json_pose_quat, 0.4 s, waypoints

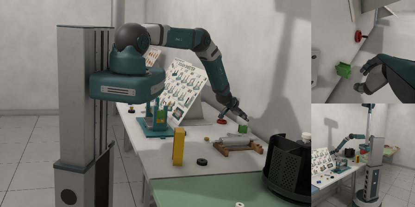R 490 642 935, 77 20 -60, -26 97 0, 36, tips 15 22 124, 21 72 125, 4 72 125. Base. Camera 373 -922 1389, -23 94 -26, 97 25 6
{"arm": {"position": [0.490, 0.642, 0.935], "rotation": [0.444, -0.116, 0.887, 0.056], "gripper": 0.036, "thumb": [0.015, 0.022, 0.124], "index": [0.021, 0.072, 0.125], "middle": [0.004, 0.072, 0.125]}, "base": [0.000, 0.000, 0.000]}

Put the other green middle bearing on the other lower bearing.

{"arm": {"position": [0.488, 0.644, 0.903], "rotation": [0.445, -0.115, 0.886, 0.059], "index": [0.021, 0.073, 0.125]}}
